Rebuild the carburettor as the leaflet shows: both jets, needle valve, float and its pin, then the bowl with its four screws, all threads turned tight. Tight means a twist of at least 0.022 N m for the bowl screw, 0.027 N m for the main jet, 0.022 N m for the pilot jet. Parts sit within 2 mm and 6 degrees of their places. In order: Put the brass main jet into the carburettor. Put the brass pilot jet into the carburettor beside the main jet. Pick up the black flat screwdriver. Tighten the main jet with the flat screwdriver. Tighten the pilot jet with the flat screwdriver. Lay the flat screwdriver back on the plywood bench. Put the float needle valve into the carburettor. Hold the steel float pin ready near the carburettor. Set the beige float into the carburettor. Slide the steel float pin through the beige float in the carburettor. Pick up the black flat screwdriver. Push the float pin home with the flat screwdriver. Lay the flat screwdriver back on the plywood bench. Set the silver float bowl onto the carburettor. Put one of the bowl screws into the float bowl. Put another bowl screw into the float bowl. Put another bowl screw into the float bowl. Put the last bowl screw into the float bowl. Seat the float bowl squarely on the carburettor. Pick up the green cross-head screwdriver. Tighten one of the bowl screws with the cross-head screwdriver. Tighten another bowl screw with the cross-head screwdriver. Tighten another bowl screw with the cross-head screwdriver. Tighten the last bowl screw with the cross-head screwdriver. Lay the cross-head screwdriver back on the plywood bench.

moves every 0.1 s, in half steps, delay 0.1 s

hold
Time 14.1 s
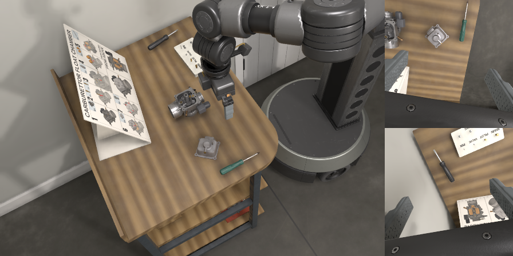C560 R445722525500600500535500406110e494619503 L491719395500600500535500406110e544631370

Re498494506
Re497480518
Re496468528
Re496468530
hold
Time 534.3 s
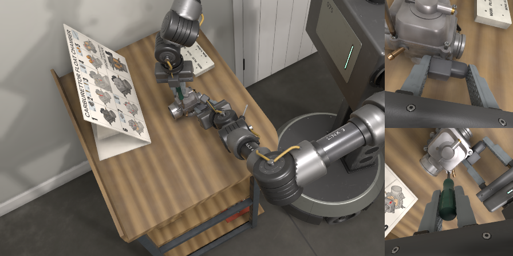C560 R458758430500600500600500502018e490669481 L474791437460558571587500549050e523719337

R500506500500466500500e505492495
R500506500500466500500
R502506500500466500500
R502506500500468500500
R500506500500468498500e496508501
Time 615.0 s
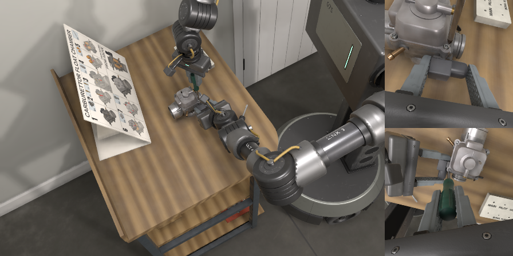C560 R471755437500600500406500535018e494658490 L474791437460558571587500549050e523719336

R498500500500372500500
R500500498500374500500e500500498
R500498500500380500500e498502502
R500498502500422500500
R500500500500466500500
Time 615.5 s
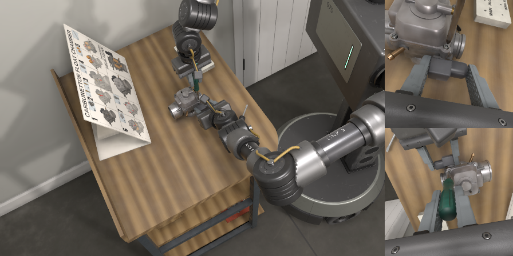C560 R471755437500600500422500437018e494658491 L474791437460558571587500549050e523719337

R502502498500492500500
R500502498
R500502500
R500502502
R500506502
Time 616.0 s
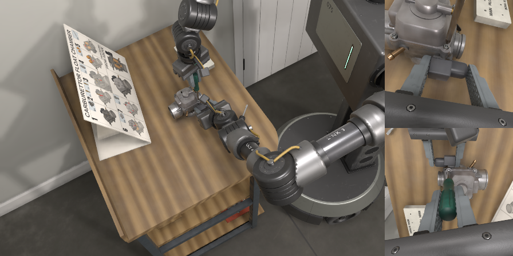C560 R471756437500600500427500431018e494658490 L474791437460558571587500549050e523719337

R500508500
hold
R500502500
hold
hold
R500494500
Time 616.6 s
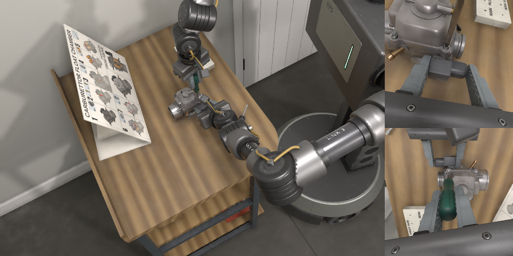C560 R470757437500600500427500431018e493659490 L474791437460558571587500549050e523719337

R500490500
R500488500
R500488500
R500478500
R500466500
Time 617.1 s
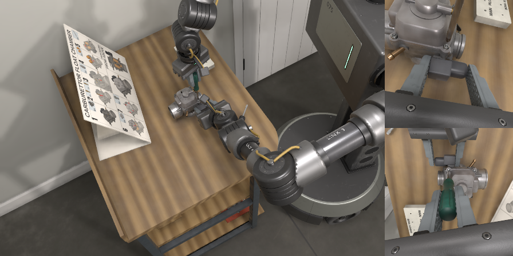C560 R470755437500600500427500431018e494658490 L474791437460558572587500549050e523719337

R500472500
hold
hold
R500500500
hold
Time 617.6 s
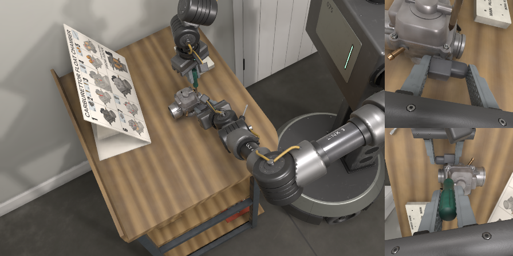C560 R470751437500600500427500431018e495656491 L474791437460558571587500549050e523719337

R502504500500492500500
R502516500500480500500
R500526500500470500500
R500528500500468500500
R500520502500474500500
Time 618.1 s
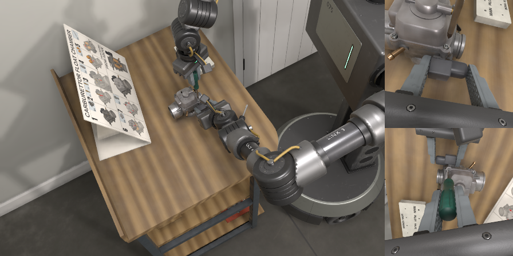C560 R470754437500600500437500422018e495657490 L474791437460558571587500549050e523719337

hold
R500502500
hold
R500502500
hold
R500504500e491514504
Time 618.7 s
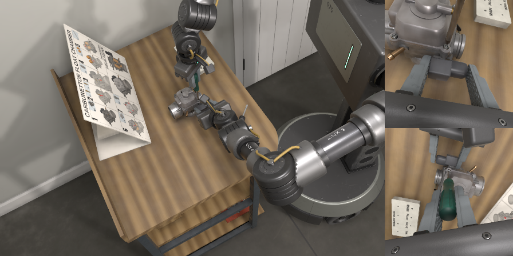C560 R470756437500600500444500417018e494658490 L474791437460558571587500549050e523719337

R500508500e489518506
Re489518506
R500504500
hold
hold
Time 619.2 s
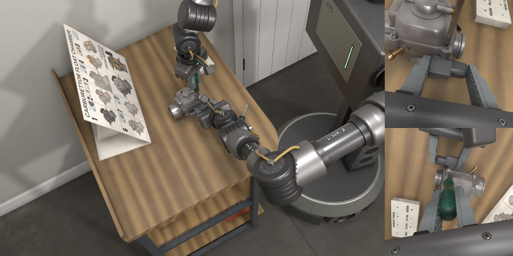C560 R470757437500600500444500417018e492661491 L474791437460558571587500549050e523719336

R500504502500546500500
R500506502500594500500
R500506502500624500500
R502506502500628500500
R502506500500630500500
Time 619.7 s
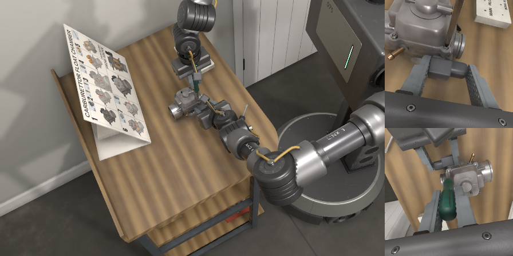C560 R471757437500600500404500474018e490665493 L474791437460557572587500549050e523719336

R500506500500628500500e487524506
R500506500500630500500
R500506500500628500500
R500506500500628500500e494514501
R500504500500630500500e498506502
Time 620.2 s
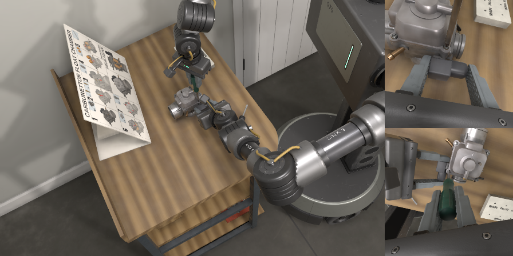C560 R471757437499600500423500564018e487669494 L474791437460557572587500549050e523719337

R500504500500630500500e500502500
R500504500500628500500e500502500
R500504500500628500500e498504500
R500504500500628500500e500500498
R500504500500628500500
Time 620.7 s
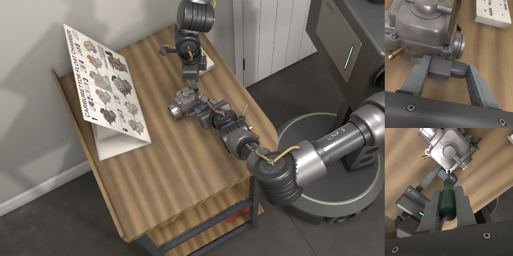C560 R471757437500600500529500596018e487670494 L474791437460558572587500549050e523719336

R500504500500630500500e500500498
R500504500500628500500e498502500
R500504500500630500500e501498496
R500504500500628500500e500502500
R500504500500630500500e502498498
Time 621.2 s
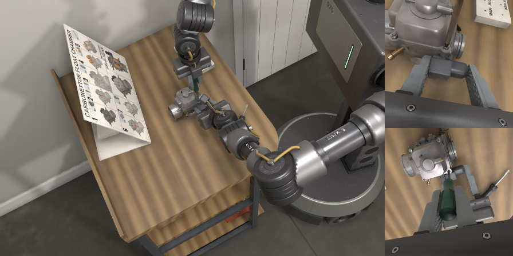C560 R471757437500600500595500530018e487670494 L474791437460558571587500549050e523719337

R500504500500628500500e500500500
R500504500500620500500
R500504500500580500500
R500504500500538500500
hold
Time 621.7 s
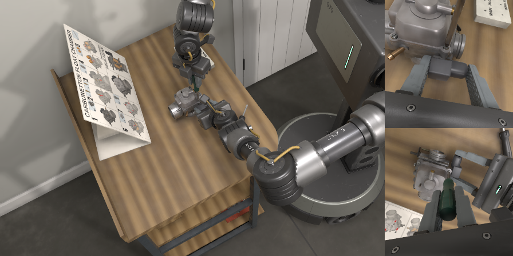C560 R471757437500600500583500445018e486671494 L474791437460558572587500549050e523719336

hold
R500498500
R500492500
R500490500
R500492500500492500500
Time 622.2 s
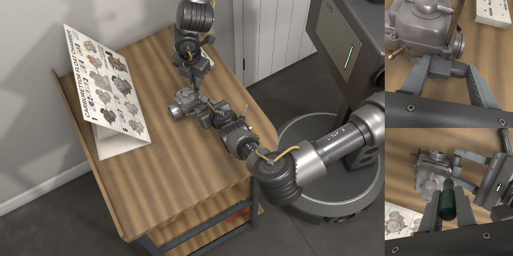C560 R470757437500600500583500444018e487671494 L474791437460558572587500549050e523719336

R500496500500452500500
R500498500500408500500
R502498500500380500500
R502498500500374500500
R502498500500374500500e513476494
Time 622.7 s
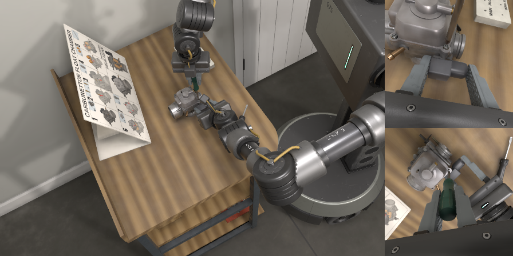C560 R470756437500600500600500502018e488668494 L474791437460558572587500549050e523719337

R500500500500374500500
R500500502500372500500
R500500500500372500500e516474493
R500498502500374500500
R502498500500372500500
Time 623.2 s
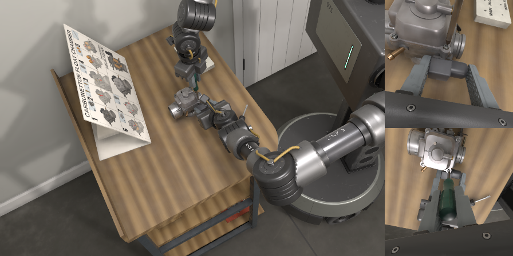C560 R471756437500600500536500593018e492662491 L474791437460558572587500549050e523719336

R502498500500374500500
R500500500500372500500e507488495
R500500502500374500500
R500500502500374500500e500498502
R500500500500372500500
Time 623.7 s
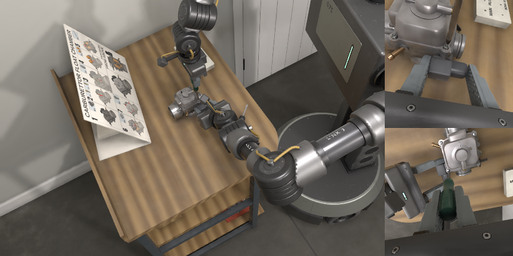C560 R471756437500600500436500577018e494658490 L474791437460558572587500549050e523719337

R500500500500374500500e500502502
R500498500500374500500e500502502
R500498502500374500500e497504504
R500500500500374500500e500500500
R500500500500374500500e500500498
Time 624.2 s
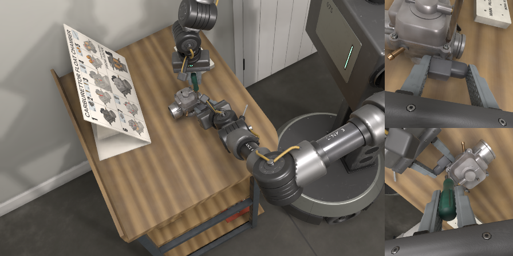C560 R470756437500600500402500480018e494659491 L474791437460558572587500549050e523719336

R500500500500374498500
R500498500500380498500e496504501
R500500500500420500500
hold
R500500500500494500500
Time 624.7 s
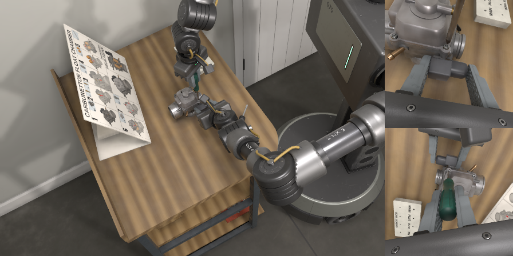C560 R470756437500600500443500418018e493659491 L473791437460558572587500549050e523719337

R502500500
hold
R500504500
R500506500
R500508500
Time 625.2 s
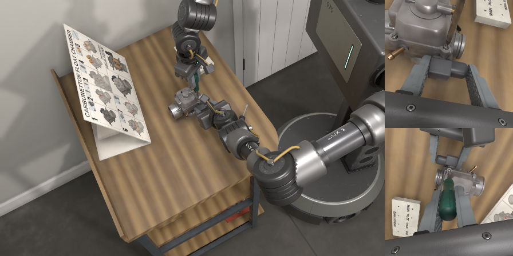C560 R470757437500600500444500417018e493660490 L474791437460558572587500549050e523719336

R500506500
hold
hold
R500502500500546500500
R502504500500594500500
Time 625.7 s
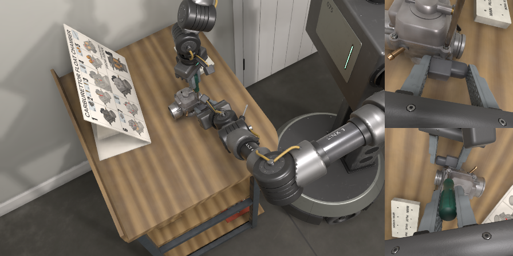C560 R470757437500600500437500422018e492660491 L474791437460558572587500549050e523719337

R502504500500624500500
R500504502500628500500
R500504502500628500500
R500504500500628500500
R500504500500628500500
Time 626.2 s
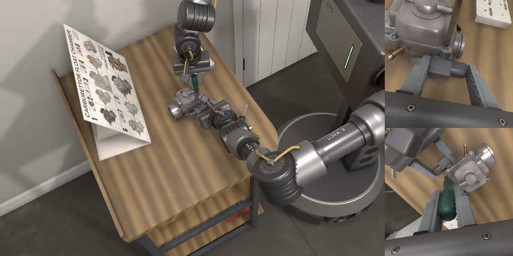C560 R471757437500600500401500516018e488667493 L474791437460557572587500549050e523719337

R500504500500628500500
R500504500500628500500e493516505
R502504500500628500500e498506502
R502504500500628500500e500500498
R500504500500628500500e500500500
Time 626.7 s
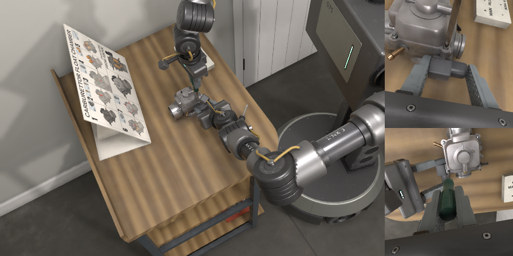C560 R471757437499600500467500594018e487670494 L474791437460557572587500549050e523719336

R500504500500626498500e498504500
R500504500500630498500e500500498
R500504500500630500500
R500504500500628500500e500500498
R500504500500626500500e500502500
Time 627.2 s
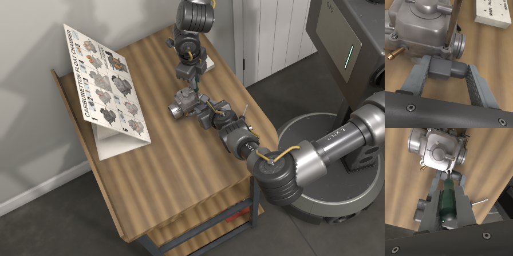C560 R471757437500600500567500574018e487670494 L474791437460557572587500549050e523719336

R500504500500628500500e502498500
R500504500500628500500e498504498
R500504500500630500500e498504502
R500504500500630500500e500500502
R500504500500620500500
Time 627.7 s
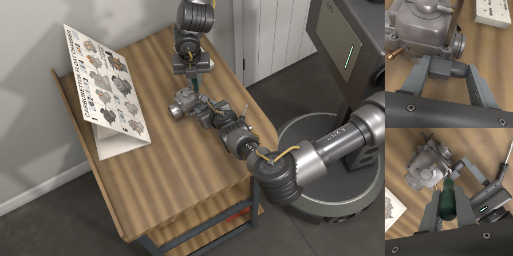C560 R471757437500600500597500477018e487670494 L474791437460557572587500549050e523719336

R500504500500580500500
hold
hold
R500502500
R500498500
R500492500
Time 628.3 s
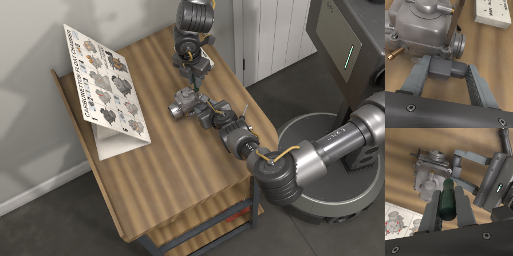C560 R470757437500600500583500445018e487671494 L474791437460558572587500549050e523719336

R500488500
R500490500500494500500
R500496500500454500500
R500498500500408500500
R500500500500380500500
